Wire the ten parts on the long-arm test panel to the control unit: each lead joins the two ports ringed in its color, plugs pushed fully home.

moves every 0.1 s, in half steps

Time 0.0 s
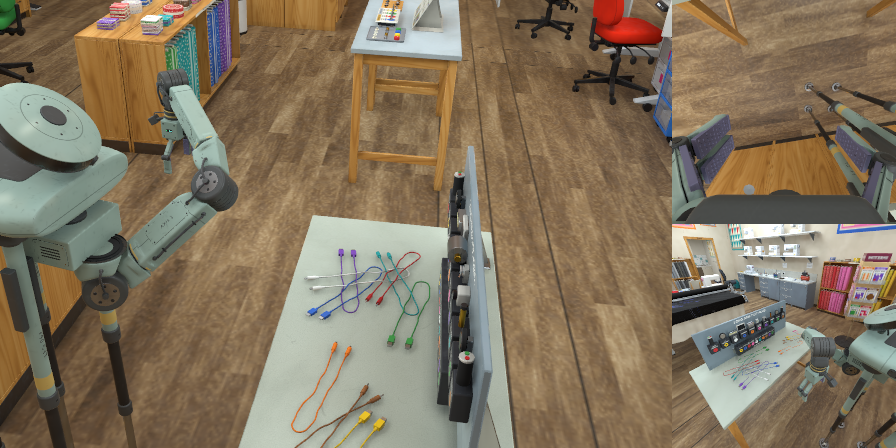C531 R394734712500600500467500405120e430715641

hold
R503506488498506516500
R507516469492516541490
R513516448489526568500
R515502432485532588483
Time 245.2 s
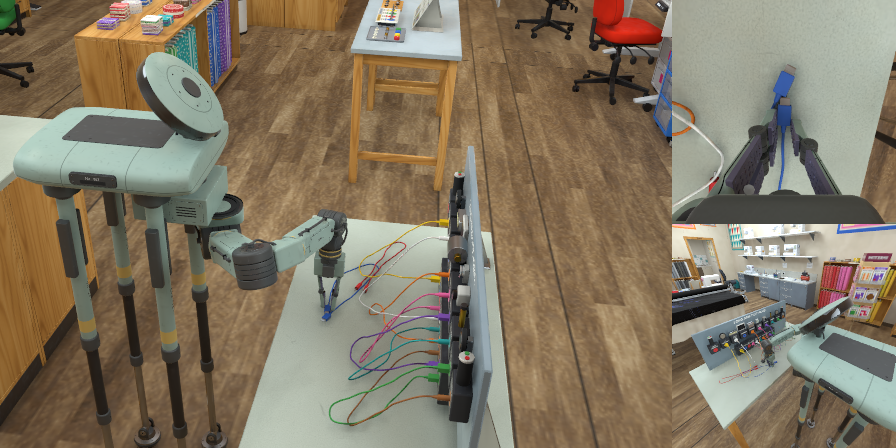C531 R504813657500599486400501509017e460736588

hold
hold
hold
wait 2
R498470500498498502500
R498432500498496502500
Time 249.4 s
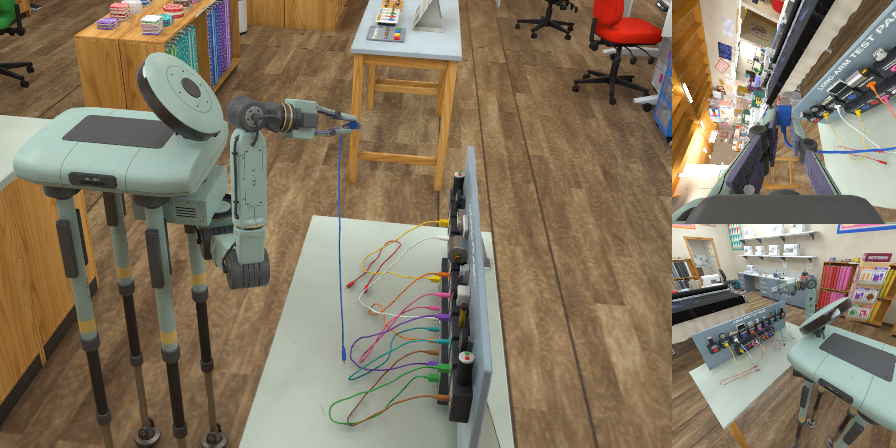C531 R510664624585528545492591459016e454737585

R540614494465494525500e457520480
R547620518463492527500e466512487
R549620536461492528500e479500495
R551622545462490530500e496496501
R549616548464490529500e501484506
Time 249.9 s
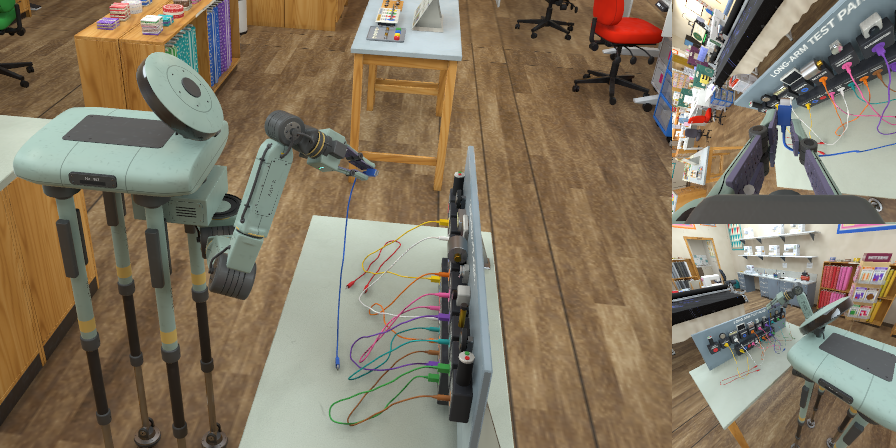C531 R522696629571561536477568430016e447740582

R551618547464488529500e512480511
R551616545466486529500e530484514
R551620547466486531500
R551620549466486531500
R549616548468484531500e567490529
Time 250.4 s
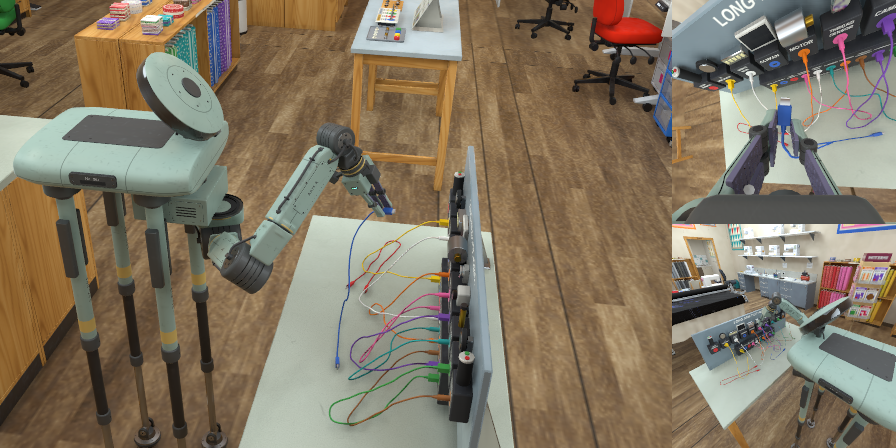C531 R536728642546587519472535410016e457736587

R549616546468484531500e569490535
R551616545472484530500e576496540
R551616547474484528500e579504544
R553616545479484523500e577516542
R556614543486484516500e570530537
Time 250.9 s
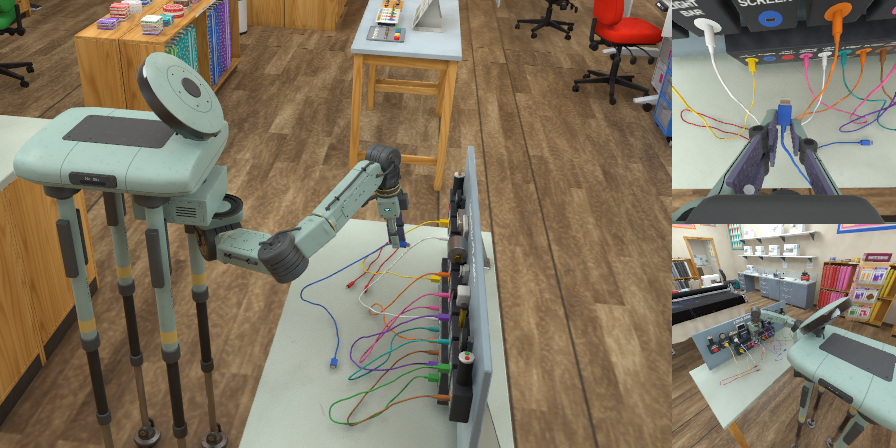C531 R549760654519598500482504402016e477736597

R561614534493486509500e558544528
R566614525498488502500e547554520
R569612515500492498500e541558517
R565600505e532552514
R557582500502498498500e526546513
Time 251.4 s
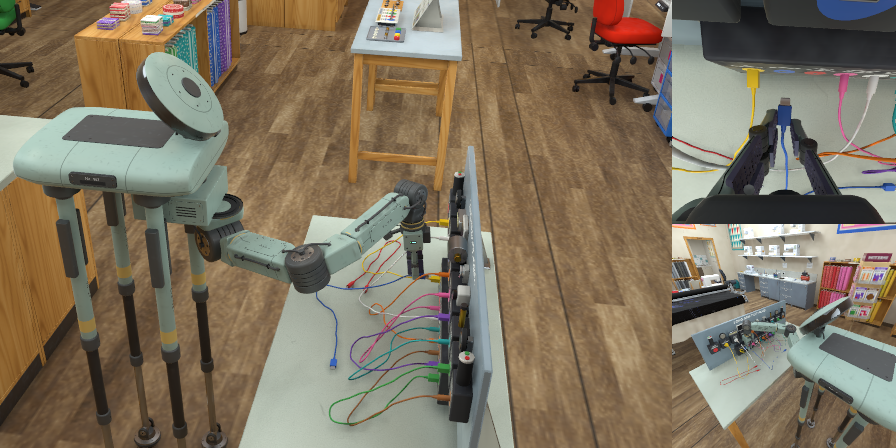C531 R566789660514599497491499400016e491749604

R542556496e515530508
R522528497
hold
hold
hold
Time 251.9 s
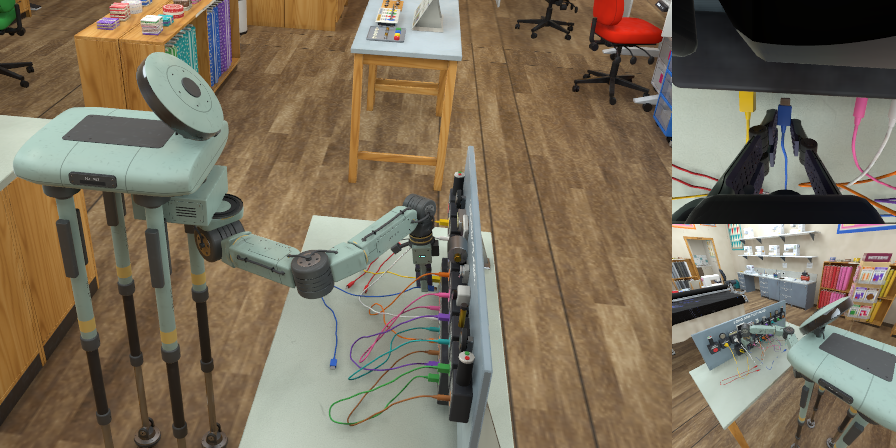C531 R571797660515599498491500400016e493753605

hold
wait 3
R502498500
R506498499
R508498497500498500500
R510500497
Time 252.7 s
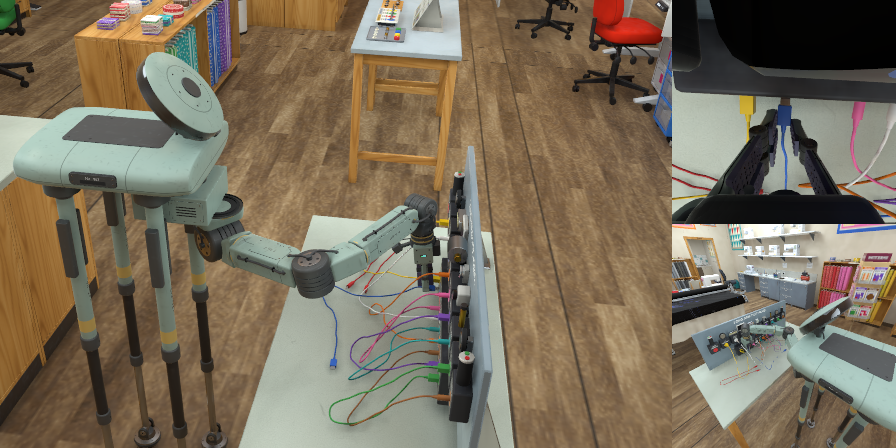C531 R572797659515599499492500400016e493753606

R510500499
R512500500
R512500498
R514500498
R516502498
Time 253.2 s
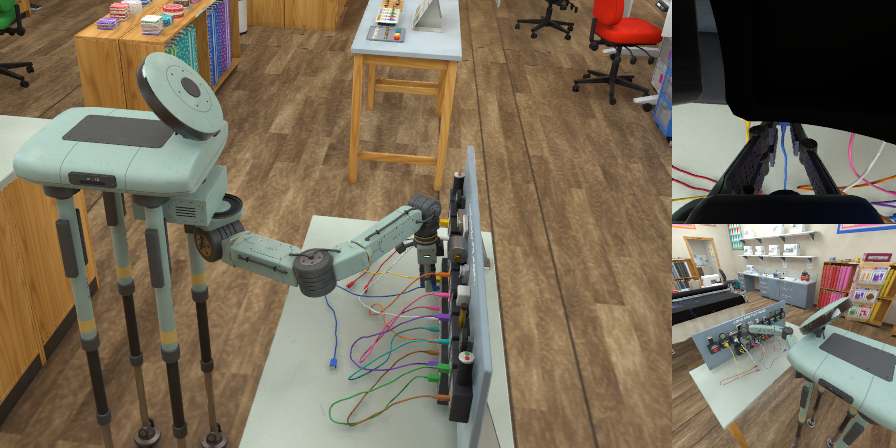C531 R574796659514599499492500400016e495753607

R520502497
R522502497
R522502497
R524502497
R528502496
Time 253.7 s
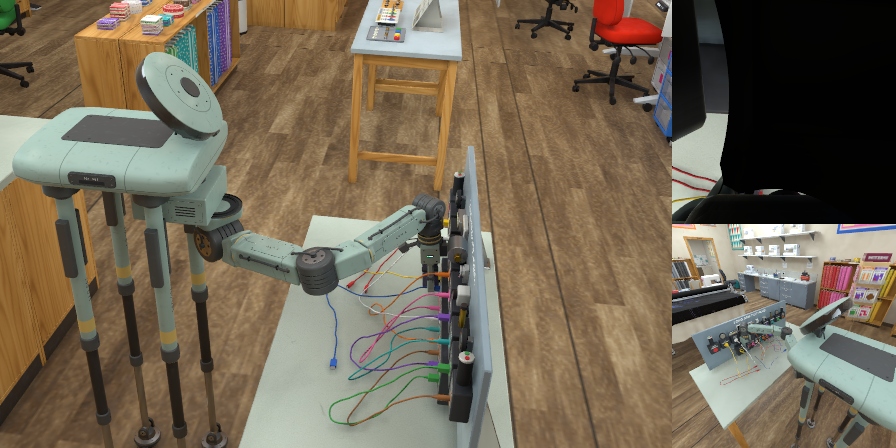C531 R576796659512599499492500400017e496754609

R530502496
R502504500500500500500
hold
R496502501
hold
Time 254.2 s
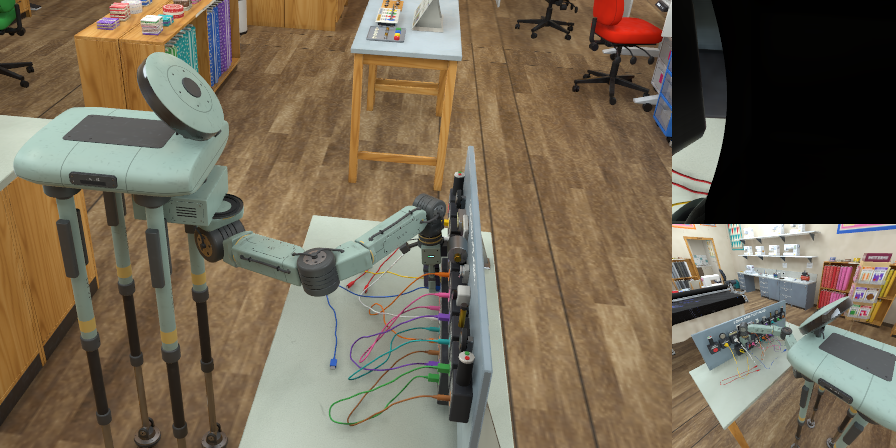C531 R577796659513599498492499400016e496754609

hold
hold
R496502501
R494502501
hold
hold
R500500500500500500500
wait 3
R500500500500500500513
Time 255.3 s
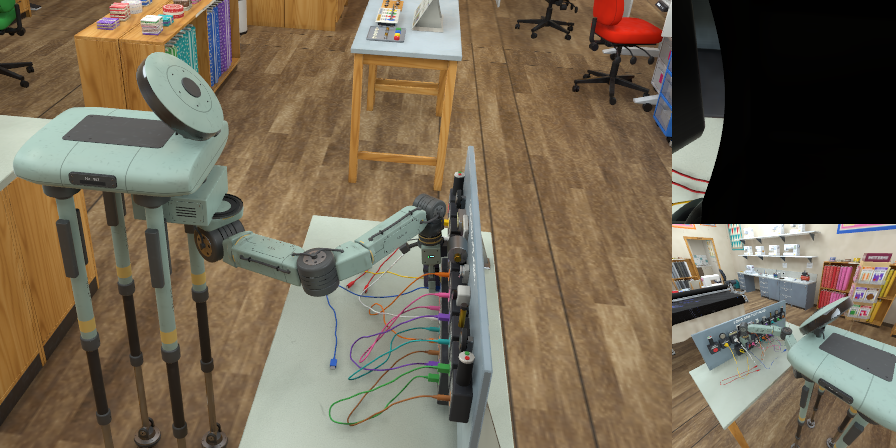C531 R577797659513599498492500400016e496754609

hold
hold
hold
hold
hold
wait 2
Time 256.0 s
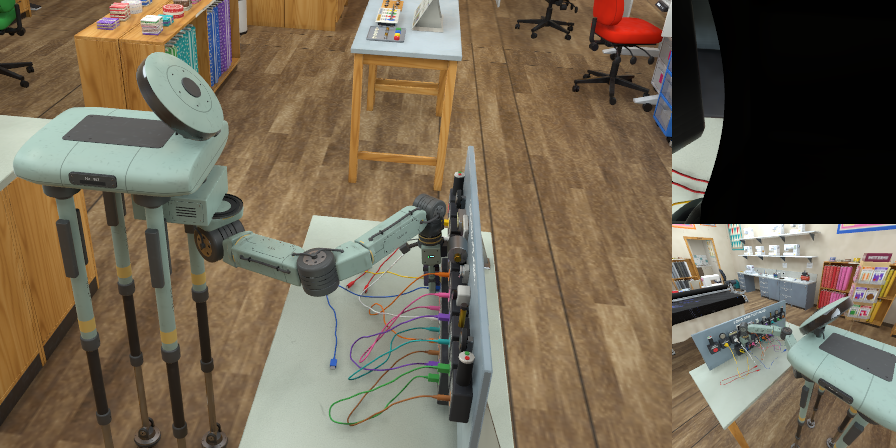C531 R577797659513599498492500400029e496754609

R468478504500500502495
R437454509501498504500
R419424511500492502500e464462471
R417410512500480500500e460450473
R433420509500448502500e461448479
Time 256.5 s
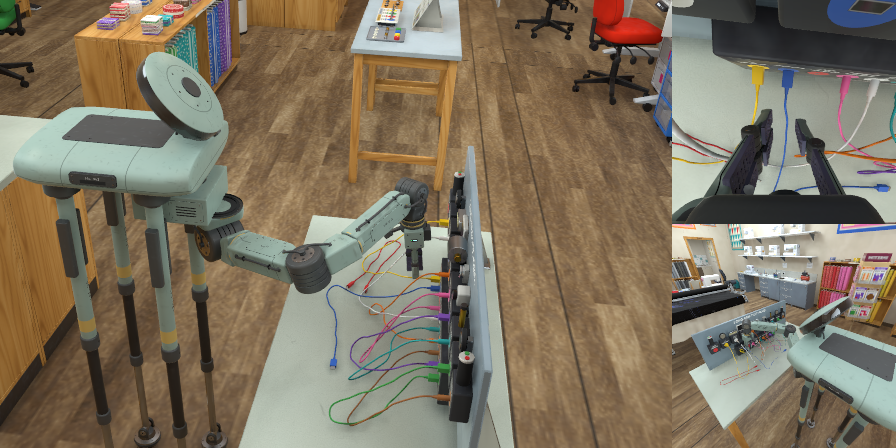C531 R562783661513599499499500400029e489747603

R450436507500418502500e472466486
R461448508502402502475e480484489
R459454512502398502500e481482491
R456462514502400502500e487488494
R452468517500402502500e487484496
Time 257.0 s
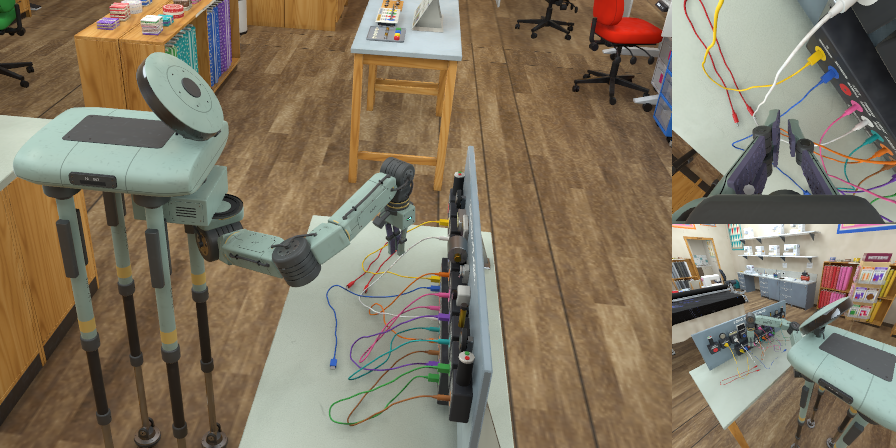C531 R551770663509599509568500426010e483741600

R450476519500400500500e492490497
R446480522502398500500e490484497
R445488524502400502500e498494500
R447492524502402502500e496488503
R445496526502398502500e501490506
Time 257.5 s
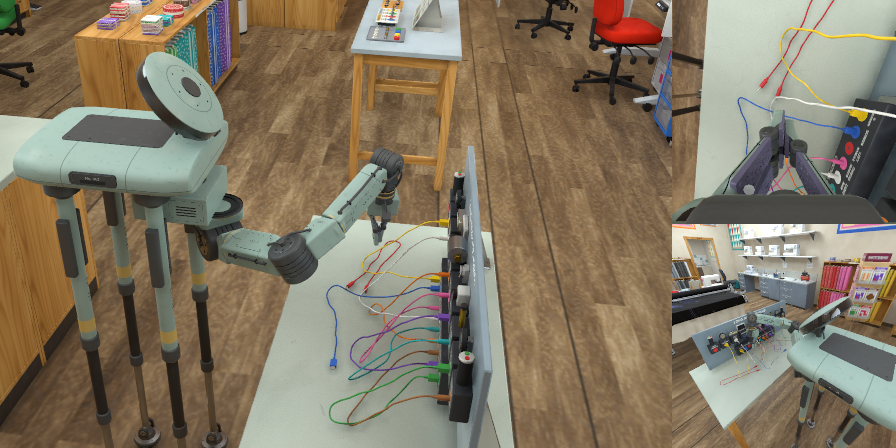C531 R535764669497599514598501518000e481738599

R447500526502400500500e501488506
R447506526502400500500e507498507
R449514523500402500500e507498507
R452526521500402500500e507498507
R456534518502400502500e511504507
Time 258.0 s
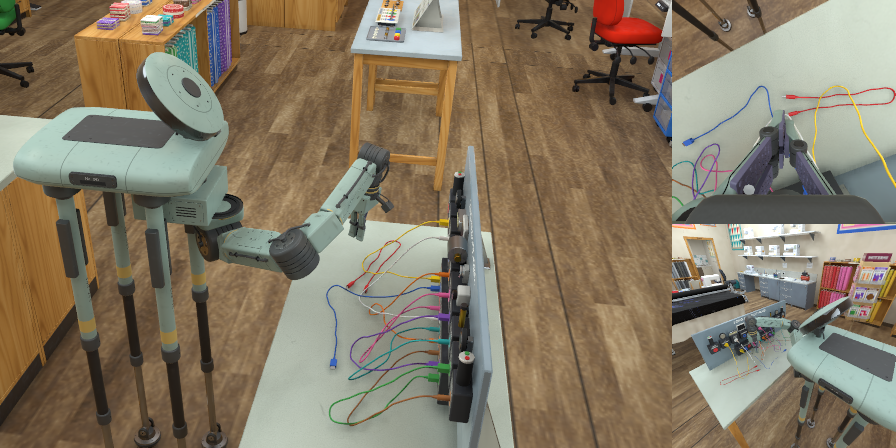C531 R522767676487599506546500589000e482736601

R464544515502398502500e509504505
R473550510502400500500e505498505
R480556505500400500500e508510503
R488556502502402500500e510516503
R494562499502402502500e512524500
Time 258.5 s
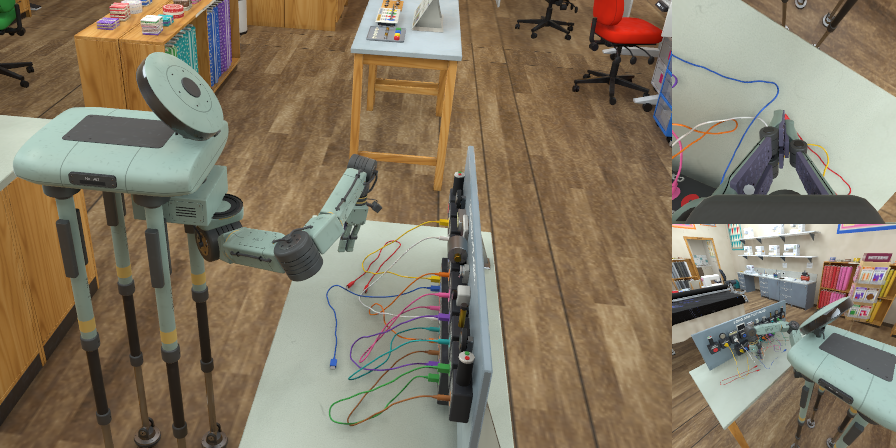C531 R515781678486599494456499590000e484738602

R498566500500408500500e518538499
R510586511502436500500e527556504
R521600523502468500524e534556515
R531572534500488500500
R534528540
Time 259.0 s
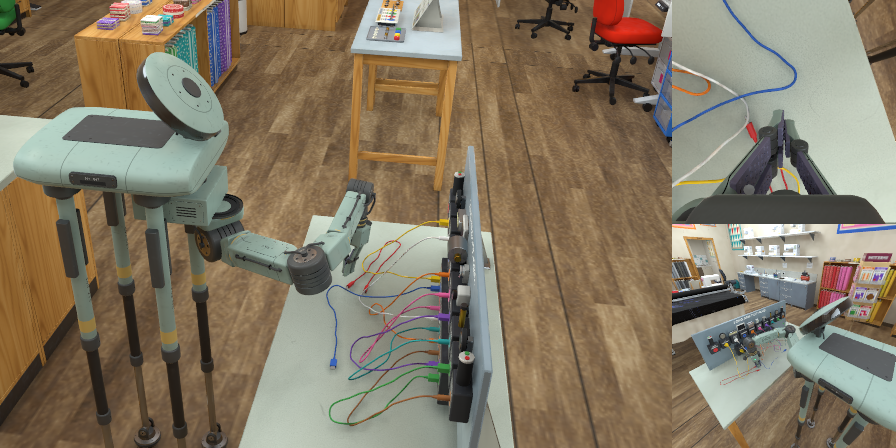C531 R518802682490599489418498558003e492750605

R524504529
hold
hold
hold
hold
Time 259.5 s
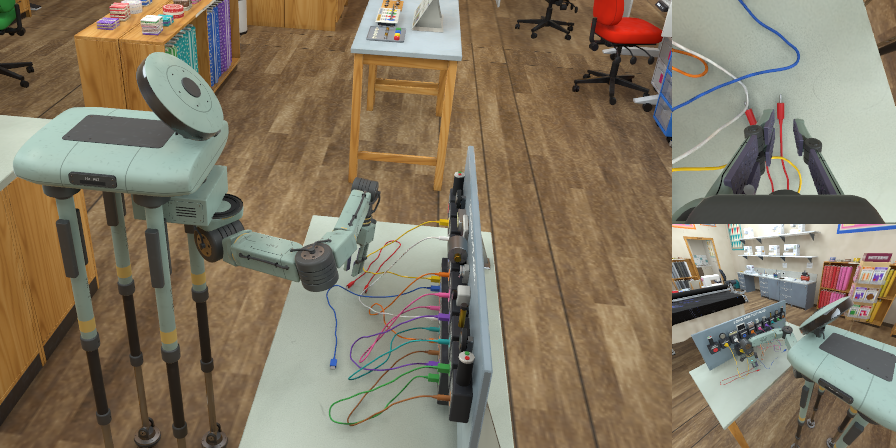C531 R521802686490599489418499558024e495750609

hold
R504522497500500498500
R508546497499500496500e499516494
R508550497
R504538499
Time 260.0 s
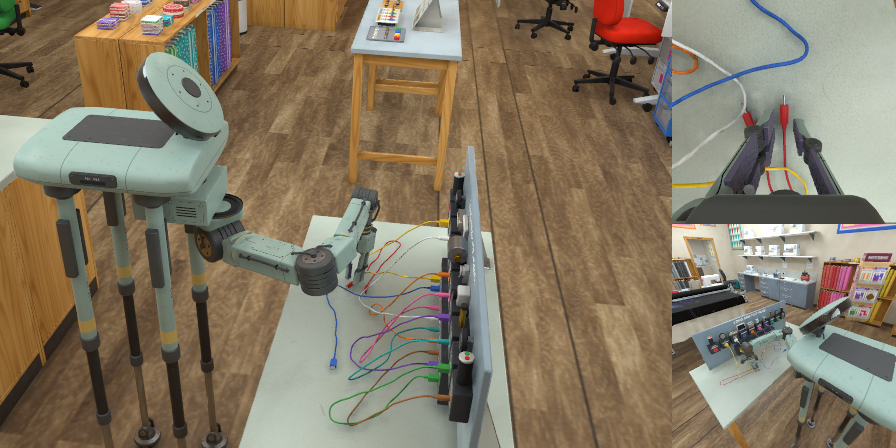C531 R522810685492599488418500558024e495753608

R500524500
R500514500
R500506500
hold
hold
R500504500500500500476
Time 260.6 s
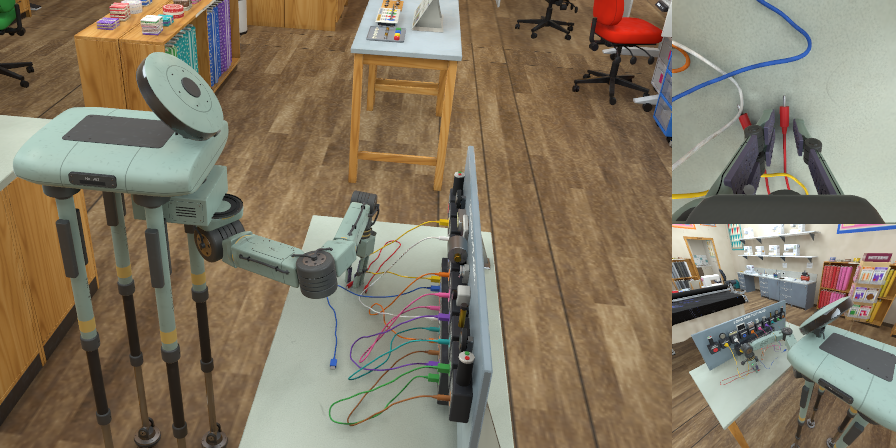C531 R522813685493599488418501558024e495755608

hold
hold
hold
hold
hold
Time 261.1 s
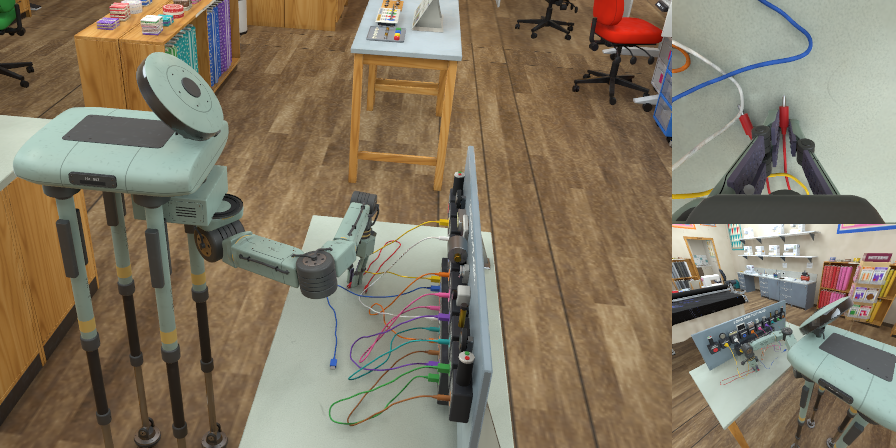C531 R523813685493599488419501558011e495755608

hold
hold
R498470500500502502500
R498432500500508502500e494462503
R498394502500520500500e491442505
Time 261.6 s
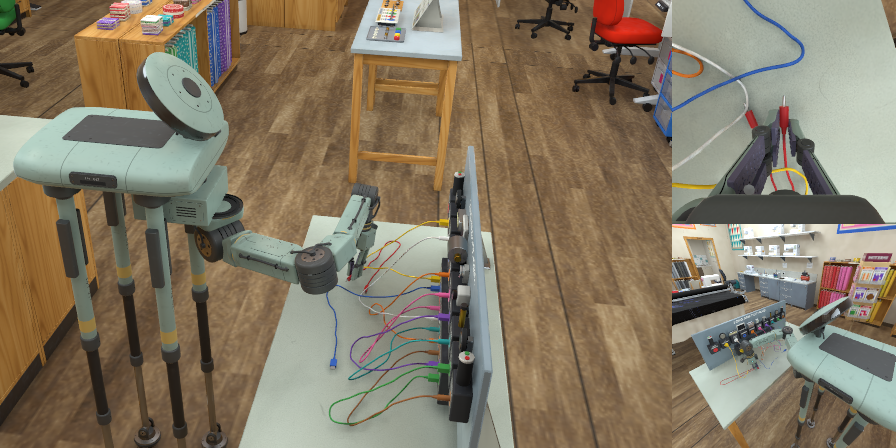C531 R522803685492599489421500561011e495752608

R499374504500532500500e489432512
R497366506500540502500e486424516
R493366509500546502500e482422519
R492362513504550499500e478424517
R492364517510550499500e472428514
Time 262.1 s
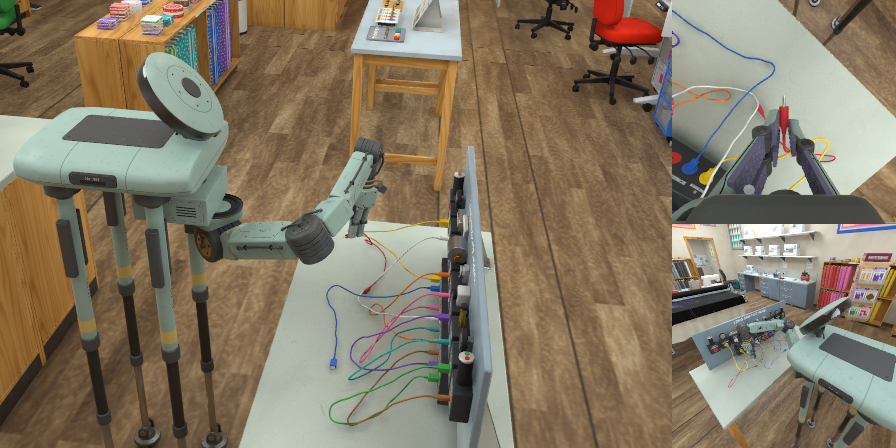C531 R521768688489599495451499587011e490732612

R493368519522548499500e464442501
R491366519534548499500e460460487
R491362521544548500500e475494479
R493366521549548501500e483508476
R495364521555548504500e487512478
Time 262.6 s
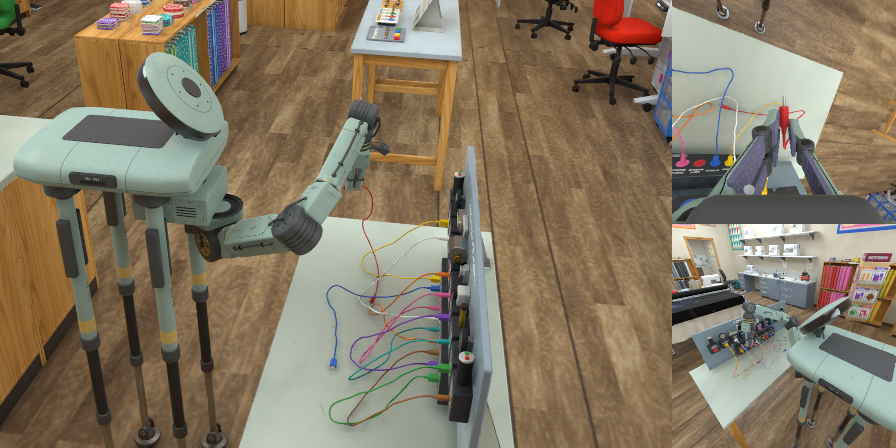C531 R519732693495594534492466594011e483724609

R493362521558546508500e493518481
R493364519558542512500e511528490
R495364519559538514500e514524496
R495364521559536518500e521526503
R495362521562534522500e523522509
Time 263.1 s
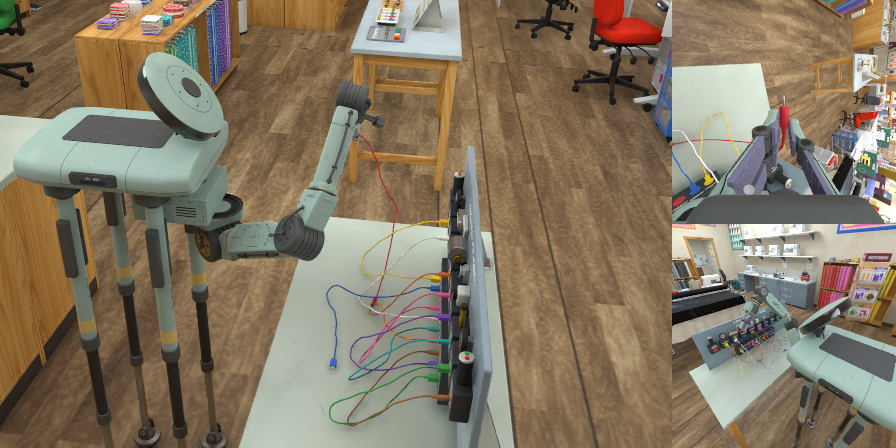C531 R516699698505568573525429565011e484729607

R495360519564530525500e521518509
R495360519562526528500e509506505
R495358519563522530500e498496500
R495360519563518532500e496494499
R495360521561516534500e510494515
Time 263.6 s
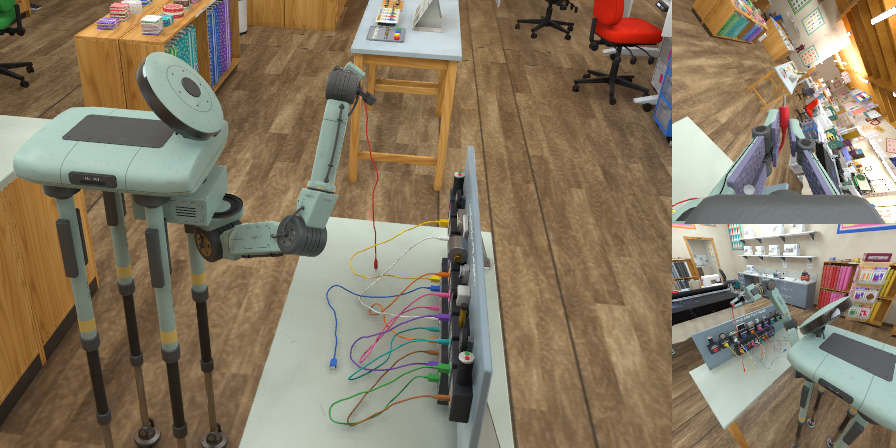C531 R514662703512523597556418512011e486728609

R498368527555512535500
R505398554544508540500
R515444579530506542500e515476536
R524510585514506544500e518494526
R529564575498506547500
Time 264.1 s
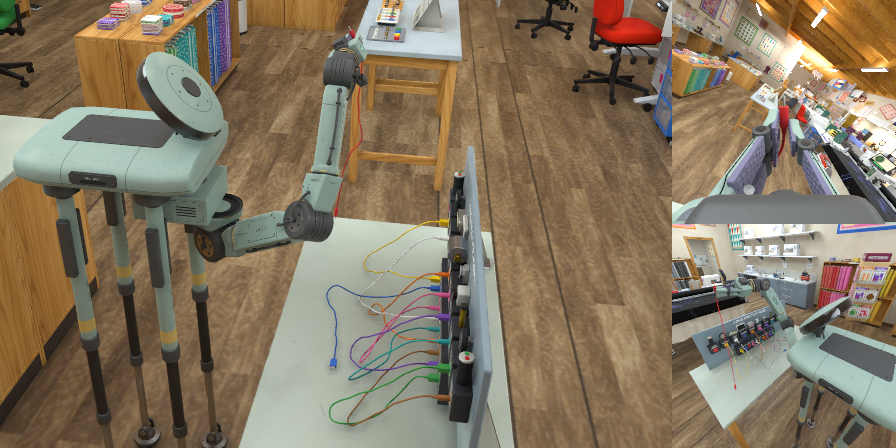C531 R516642719518497598582445484011e489723617

R527580549491506540500
R524576527486506532500e504510497
R522568511484506529500e510514501
R520570501482506531500e503510495
R522580485481508535500e487504482
